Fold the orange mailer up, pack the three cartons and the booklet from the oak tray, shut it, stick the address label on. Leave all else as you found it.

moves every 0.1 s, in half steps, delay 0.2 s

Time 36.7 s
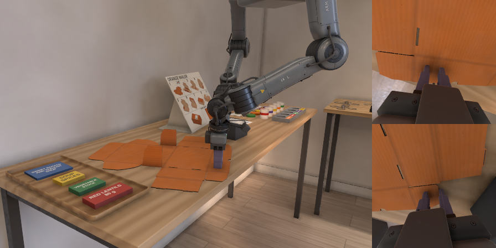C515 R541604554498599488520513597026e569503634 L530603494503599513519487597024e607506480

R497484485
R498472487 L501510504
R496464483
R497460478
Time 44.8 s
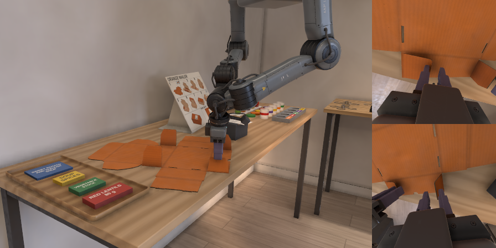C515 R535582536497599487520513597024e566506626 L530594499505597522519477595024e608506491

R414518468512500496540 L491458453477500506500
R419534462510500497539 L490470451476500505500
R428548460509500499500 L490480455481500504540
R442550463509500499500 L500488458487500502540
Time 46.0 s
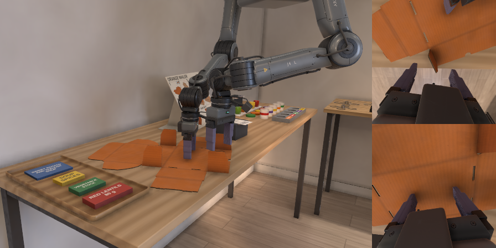C515 R506604521500600501520499598089e546508591 L529582482500600500580500560080e609504468

R502516503 L502500496500582500500
L502502499502582499500
L500500500500574500500
L500500500500546500500
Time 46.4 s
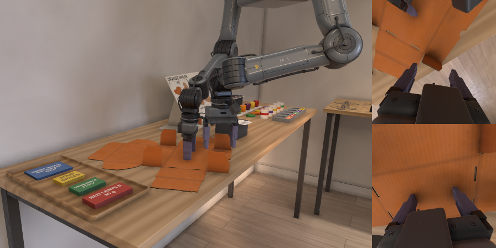C515 R506604521500600500519500598089e546508591 L529582482500600500600500493080e602502455

hold
hold
hold
L497518500
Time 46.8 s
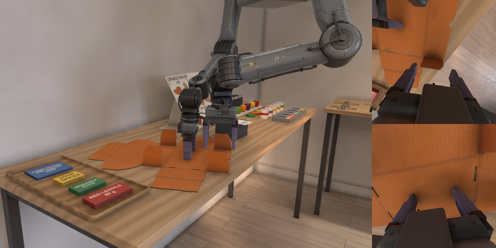C515 R506604521500600500519500598089e546508591 L529582482500600500598500480080e600501451

L497538500500500500500
L499546498
L502546499
L499540498
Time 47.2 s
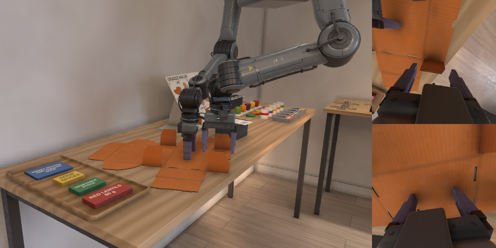C515 R506604521500600500519500598089e546508591 L528590482500600500598500480080e598500449

L499530498
L492512499
L485494503
L478478503
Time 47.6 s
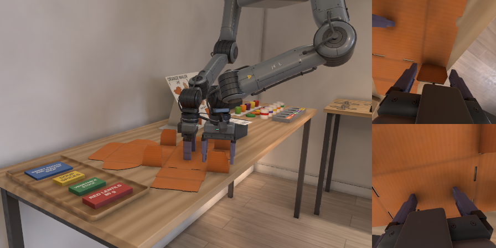C515 R506604521500600500519500598089e546508591 L528596483500600500598500480080e595500448

L472470505
L463466507
L457468508
L453472509e473514534
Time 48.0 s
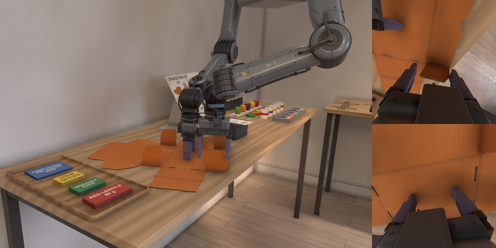C515 R505604521500600500520500598090e546508591 L522590483501600500598499480081e592502451

L450476513
L446484514
L443492513
L443504513
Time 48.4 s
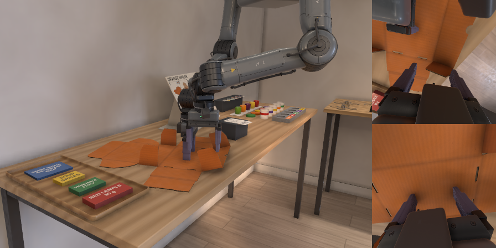C515 R505604521500600500520500598090e545507591 L514585485502600499598498480082e585505460

L444514515
L453524514
R507512507502500499470 L468532510
R507490507 L486534505
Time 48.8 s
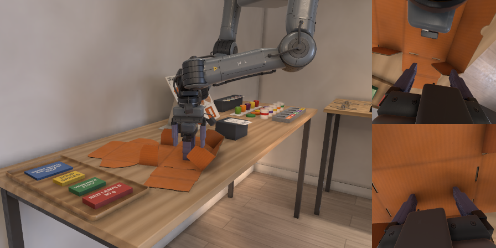C515 R505604521500600500520500598090e546507591 L500584488502600499598498480079e574506464

R507462507 L501532502
R506432501 L512528499
R508418501
R521416505 L519526499
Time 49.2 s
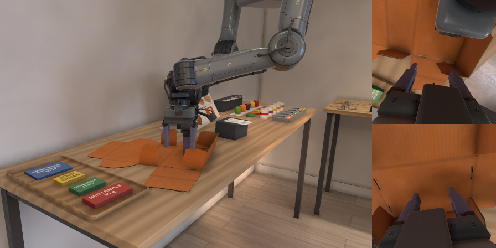C515 R505593521500600501520500598060e548508594 L496585489502600499598498480078e570505464

R533424508 L520526498
R555452512
R572482518499500498500
R576498517
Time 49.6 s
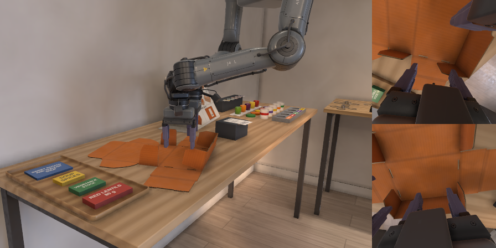C515 R511580523500600501520500598060e554509601 L496585489501600500598499480078e570505464

R568500516
R556502514500500500500
R544502510
R528502505
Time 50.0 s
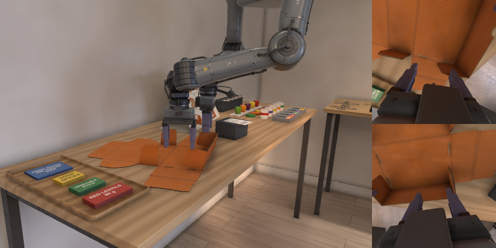C515 R526580527500600500520500598060e558509609 L496585489501600499598499480078e570505463

R514502502
hold
hold
hold
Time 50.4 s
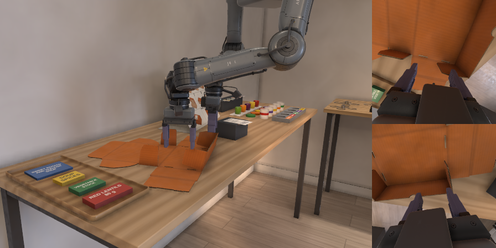C515 R527580527500600500520500598060e559509611 L496585489501600499598499480078e570505463

hold
hold
R510502500
R511502502
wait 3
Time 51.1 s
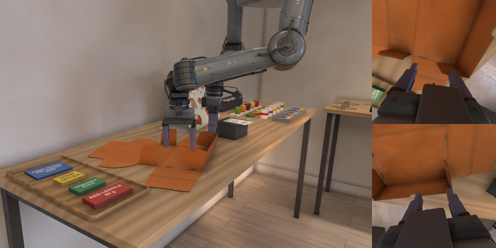C515 R528580527500600500520500598060e559509611 L496585489501600499598499480078e570505463

R508512494500504500500
R512524489500508500500
R511526492500508500500
R508524497500506500500
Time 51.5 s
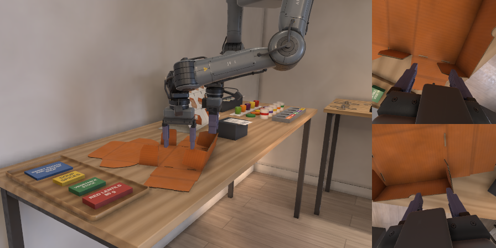C515 R529583526500600500524500597060e558509610 L496585489501600499598499480078e570505463

R502520499
R498516501499502498500 L520522498
R495512503 L519504499
R489512505 L510484500
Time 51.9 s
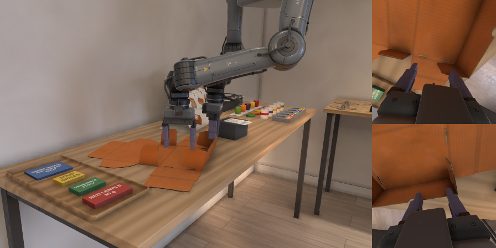C515 R529586525500600500526500597060e559509608 L496585489501600499598499480078e570505463

L474480509502502503500
R491506501 L433482516501504504500
L418490519501504504500
L422498518501504502500
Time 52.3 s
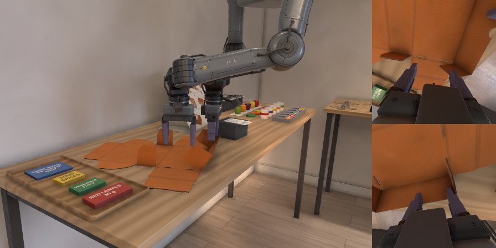C515 R527587526500600500526500597060e559509608 L489581491500600500598500478080e565505466

L429502518500504500500
L434502517500504500500
L445502512
L455502510501502502500
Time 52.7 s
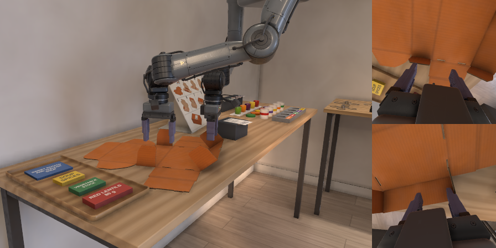C515 R527587526500600500526500597060e558509608 L475581494501600500597499475080e549499469

L475502506
hold
hold
hold
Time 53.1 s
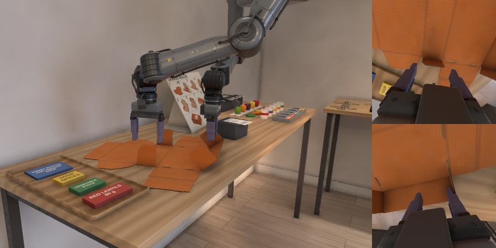C515 R527587526500600500526500597060e558509608 L469582495500600500597500474080e543496470

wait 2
R498500501
R496500501
hold
R497500500
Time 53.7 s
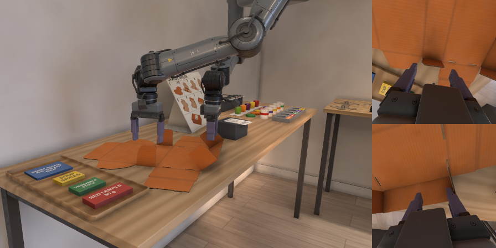C515 R527587526500600499526500597060e558509608 L469582495500600500597500475080e543496470

hold
hold
R475500489 L516484498
R446500479500500500530 L537472493
R422502477500498500500 L563478482
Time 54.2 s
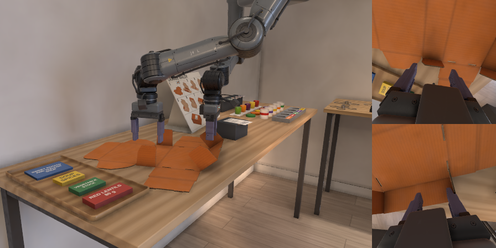C515 R524587525500600500526500597060e558509606 L470580496500600501597500475080e545497470

R411510485503494500500 L584494477500498500500e586536493
R415524491503494500500 L599502477
R431536493500496500500 L601502477499498498500
R460548496e463492472 L598500475499498498500e603524510
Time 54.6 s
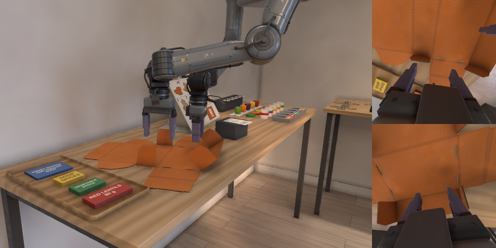C515 R506590521500600501523499597085e550509596 L487577491500600501597501475080e562504468

R487554499 L591502477500498500500e609520526
R500548503 L585502481500498500500e601512529
R503538500 L573502482499498498500e581504514
R499530498 L557506487e557496491
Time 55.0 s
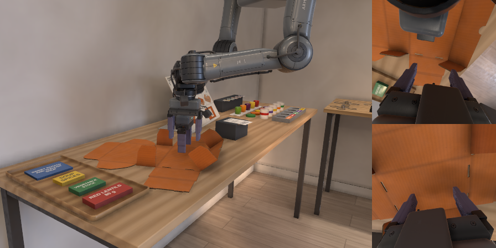C515 R501601521501600501522499597090e544507591 L507577486500600500597500477080e585508472

R499524498 L542512490500498500500e540494477
R507518503 L523510494e522496482
R513518505
R521518505
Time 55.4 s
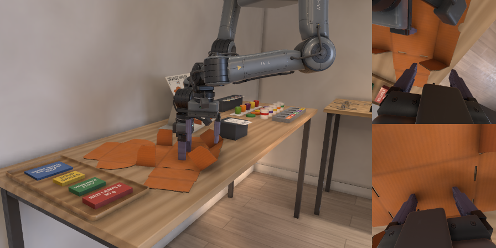C515 R501604521500600500522500598089e543507589 L517579484500600500598500478080e594507469

R526520506
R527522508
R525526507
hold
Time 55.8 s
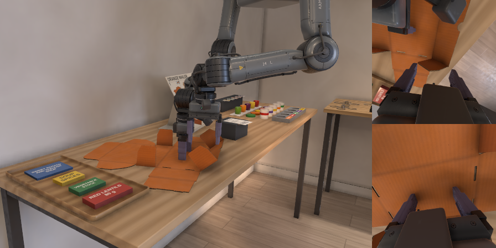C515 R502604520499600500522500597090e544507590 L516579484500600500598500478080e594507469

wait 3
L509500499
L513502498
hold
hold
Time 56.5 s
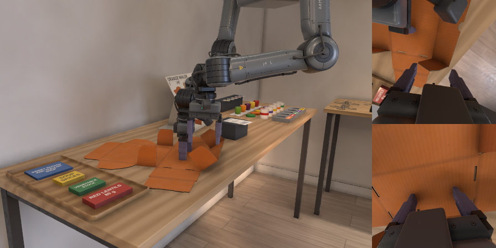C515 R502604520499600500522500597090e544507590 L517579484500600500598500478080e595507469

hold
L493510497
L481522494
L484526494
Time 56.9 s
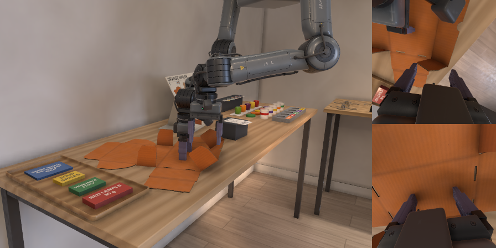C515 R502604520499600500522500597090e544507590 L516580484500600500598500478080e594507468

L490526500
L488518504
L479508508
L468500510
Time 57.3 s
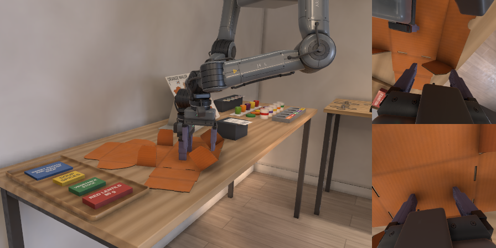C515 R502604520499600500522500597090e544507590 L511585484500600500598500478080e589506463

L460500513
L459506514
L462512512
L465516510
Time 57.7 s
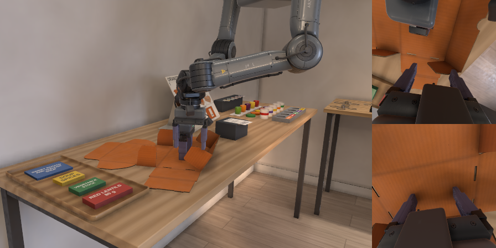C515 R502604520499600500522500597090e544507590 L501584486501600500598499478080e580507466

L471520508
L483518507
L495516503
L502512503
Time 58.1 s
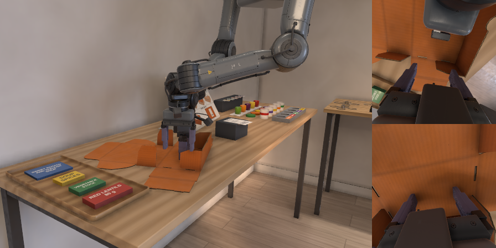C515 R502604520499600500522500597090e544507590 L494587488501600500598499478080e572506466

hold
hold
R515522504 L505512504
R510516503 L505516504
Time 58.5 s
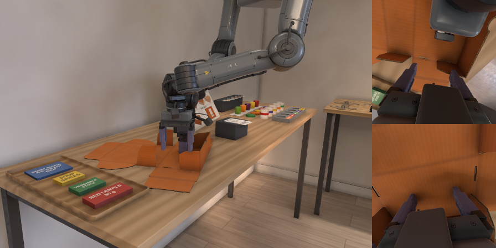C515 R502604520499600500522500597090e544507590 L494587488502600499598498478081e570506467

R506508501
R503496500502500499471
R502468499
R502436499
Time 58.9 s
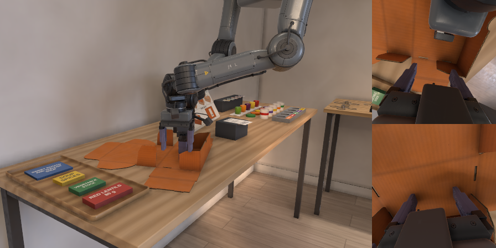C515 R502603520500600500522500597090e544507589 L494587488502600499598497478080e570506467

R505414504
R513408508
R538428512
R567456519500500500500
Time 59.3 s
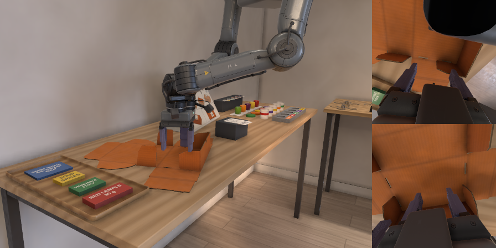C515 R503586520500600500522500597061e549509595 L494587488502600499598497478080e570506467

R581482521
R575494520499500498500
R560500516
R548502513
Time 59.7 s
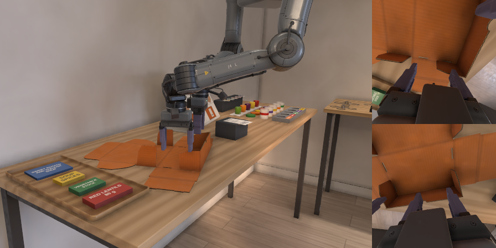C515 R518580524500600500522500598061e556509605 L494587488502600499598497478080e570506467

R527500508
R511500505500500500500
hold
hold
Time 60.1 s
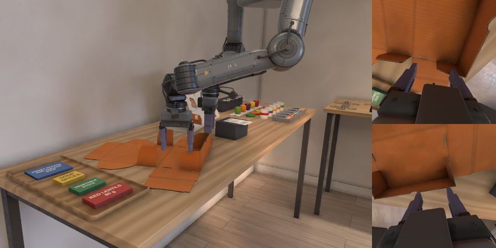C515 R524580526500600499522501598061e558509609 L494587488502600499598497478080e570506467

hold
hold
R502502503
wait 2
R501500502
hold
R501502502
R501516502
R500530503
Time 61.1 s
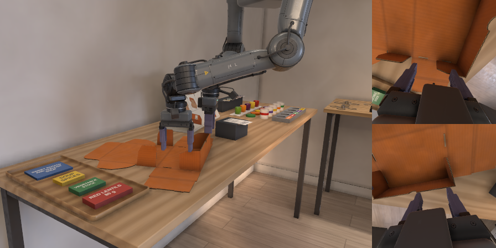C515 R524580526500600499522501598061e558509609 L494587488502600499598497478080e570506467

R500532503
R500524503 L502512503
R500514503 L498490504
R498514504 L487468506
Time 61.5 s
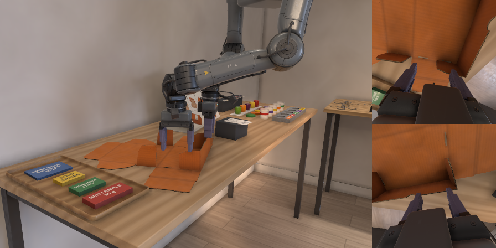C515 R524585526500600500522500598061e558509608 L494587488502600499598497478080e570506467

L452466512
L421482517
L411492516
R498516504 L420498515
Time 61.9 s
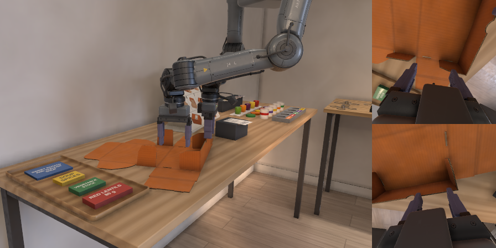C515 R524585526500600500522500598061e558509607 L487582490500600500598500478080e562505470

L433500516
L445500512
L470500506
hold
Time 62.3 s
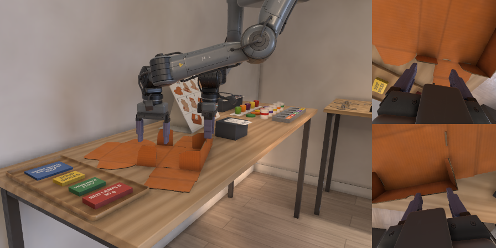C515 R524585526500600500522500598061e558509607 L470582493500600500598500478080e547499472

L500500500
hold
L500502500
R498520504 L502522506
R498522504 L503542510
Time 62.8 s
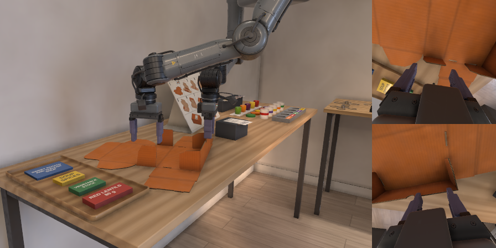C515 R524585526500600500522500598061e558509607 L468582494500600500598500478080e546498472

R498524504 L500548507
L501548502
L502540499
L502530499
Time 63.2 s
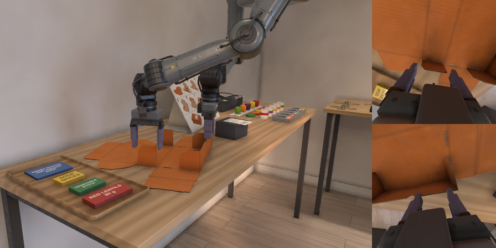C515 R524585526500600500522500598061e558509607 L469592495500600500598500478080e542497473

L508512497
L514494495
L523480491
L532472490
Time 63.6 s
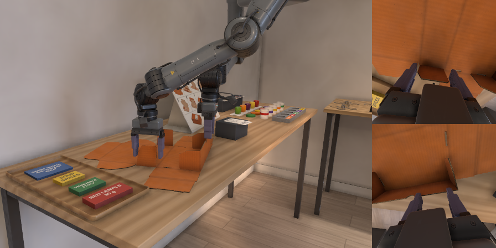C515 R524585526500600500522500598061e558509607 L470595495500600500598500478081e543497473

L541470488
L547474486
L550480484e553520495
L557488484e553520499
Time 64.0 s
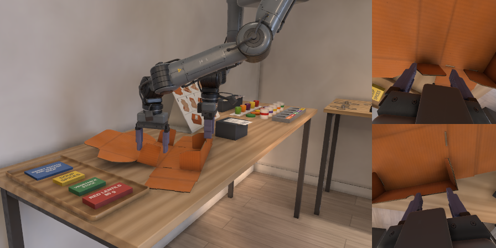C515 R524585526500600500522500598061e558509607 L475588494498600500598502478082e553501469

L562496483
L565504481
L565514481
L563522482
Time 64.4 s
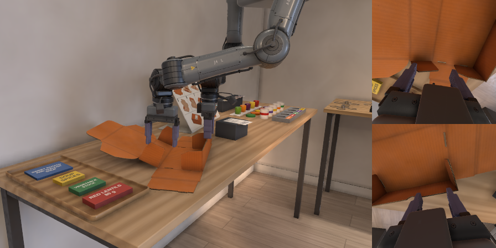C515 R524585526501600500522500598061e558509607 L483583491496600501597504478081e565505468

L562530483
L556536485497500490479
L539538489
L523538494
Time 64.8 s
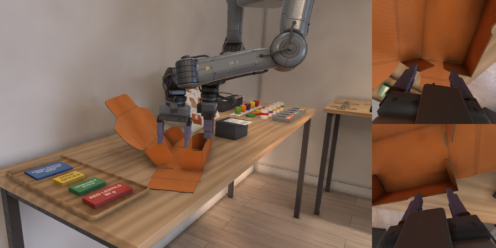C515 R524585526500600500522500598061e558509607 L493583489495600501597505478080e575506464

L517538496
L517538496
L515534497
hold
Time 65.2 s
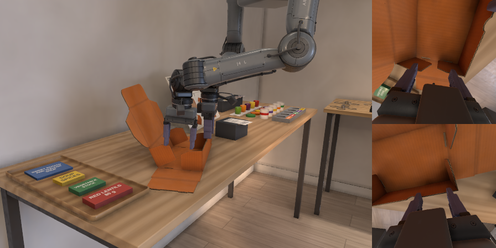C515 R524585526500600500522500598061e557509607 L496585488495600500597505477060e576506462

hold
hold
hold
hold
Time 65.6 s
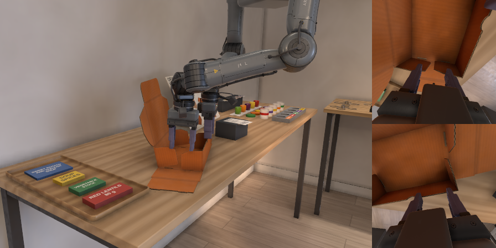C515 R524585526500600500522500598061e557509607 L498586487497600500597503477057e576506463

L492510503500496493500
L485500503500492493500
L473494504501494494500
L467492506
